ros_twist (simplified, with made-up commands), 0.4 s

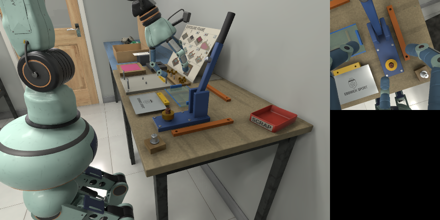R 348 -121 206, 44 -13 -89, -71 -65 -27, 81, tips 0 -54 147, 39 23 147, -39 23 147. Base. Camera 117 -672 374, 28 83 -48, 94 -33 -3

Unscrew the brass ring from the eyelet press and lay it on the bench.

twist: {linear: {x: -0.059, y: 0.015, z: -0.084}, angular: {x: 0.41, y: 0.31, z: -0.70}}
gripper: {position: 0.059}
thumb: {thumb_x: 0.000, thumb_y: 0.035, thumb_z: 0.000}
index: {index_x: -0.009, index_y: -0.005, index_z: 0.000}
middle: {middle_x: 0.009, middle_y: -0.005, middle_z: 0.000}
cmd_vel: {linear: {x: 0.000, y: 0.000}, angular: {z: 0.000}}
